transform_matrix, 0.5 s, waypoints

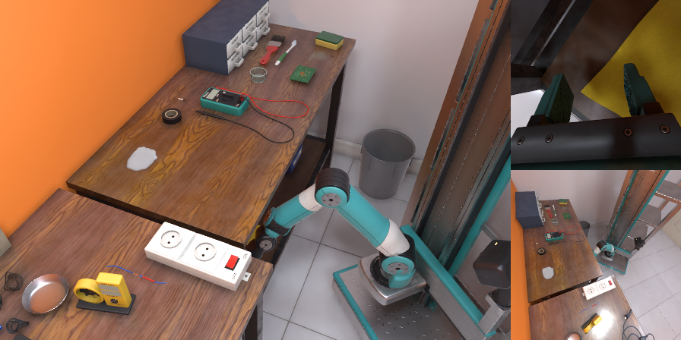R 720 -301 315, 64 0 -77, 1 -100 0, 62. Camera 950 509 1632, -26 -67 -70, -93 37 -1
matrix: 0.770 0.006 0.638 0.720 0.004 -1.000 0.005 -0.301 0.638 -0.001 -0.770 0.315; gripper: 0.062

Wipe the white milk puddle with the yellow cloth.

matrix: 0.771 0.006 0.637 0.717 0.004 -1.000 0.005 -0.301 0.637 -0.002 -0.771 0.244; gripper: 0.050
